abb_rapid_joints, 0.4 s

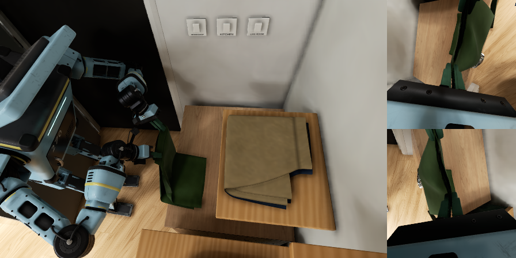R joints 99 32 -86 121 43 -75 -3, 500 -35 905, 53 29 -80, 84 -1 55, 5. L joints 72 32 -53 126 36 -93 -27, 496 96 913, 53 -23 -81, -83 1 -55, 4. Torso joints 413. Base. Camera 795 -425 1817, -15 50 -86, 99 11 -10
T_ROB_R: MoveAbsJ [99.4,31.7,-85.7,120.5,43.0,-74.7,-2.8], vmax, fine, tool0;
T_ROB_R: g_MoveTo 5.4;
T_ROB_L: MoveAbsJ [71.7,31.7,-52.6,125.7,36.2,-93.1,-27.0], vmax, fine, tool0;
T_ROB_L: g_MoveTo 4.3;
Set_torso [412.5];
Set_base [0.0,0.0,0.0];

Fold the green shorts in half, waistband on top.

T_ROB_R: MoveAbsJ [100.2,30.6,-86.2,113.5,47.8,-71.0,-7.8], vmax, fine, tool0;
T_ROB_R: g_MoveTo 0.0;
T_ROB_L: MoveAbsJ [72.8,30.3,-52.4,119.0,38.2,-91.1,-29.7], vmax, fine, tool0;
T_ROB_L: g_MoveTo 0.0;
